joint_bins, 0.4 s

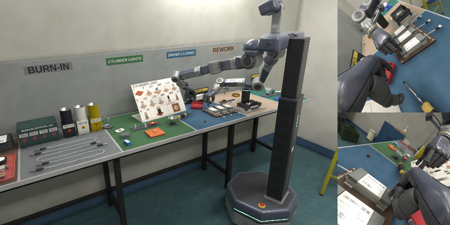R joints 17 30 -42 62 76 -66 -74, 491 21 51, -3 35 -94, 19 92 34, 0, tips 21 44 80, 17 48 125, 6 43 74, -10 40 66, -22 39 60. L joints -8 74 93 24 -56 -99 -130, 582 150 116, -1 -3 -100, 35 94 -3, 37, tips 15 -11 124, 15 -83 125, 7 -44 74, -10 -40 66, -21 -39 60. Torso joints 663. Base. Camera -512 1675 733, 61 -70 -36, -76 -65 -3

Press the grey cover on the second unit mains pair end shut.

128 130 129 129 128 126 131 0 128 128 128 128 128 128 128 128 128 128 128 128 128 128 128 131 128 128 122 128 129 131 98 128 128 128 128 128 128 128 128 128 128 128 128 128 128 128 128 128 128 128
